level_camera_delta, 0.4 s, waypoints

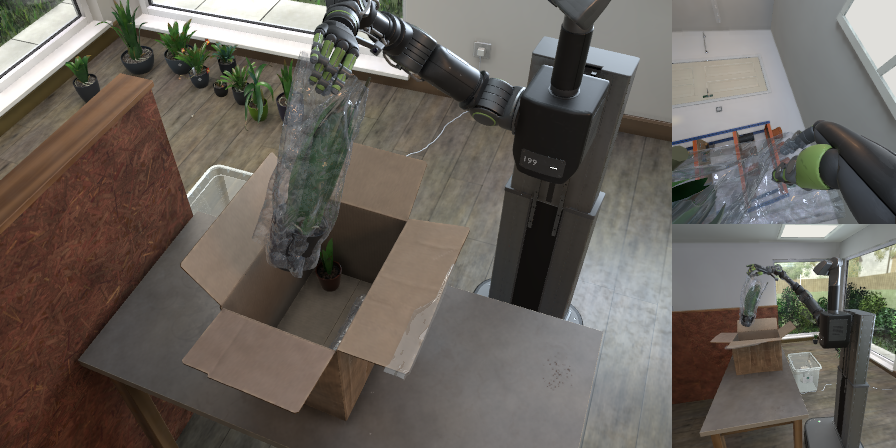R -62 641 920, -48 54 -69, 31 -63 -71, 8, tips 18 49 112, 25 86 113, 5 60 118, -11 64 112, -30 98 91. Camera 1416, -5 73 68, 100 7 0

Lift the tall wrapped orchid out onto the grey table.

R585482461498490488492t500516493i500501500m500486495r500500500l500500500
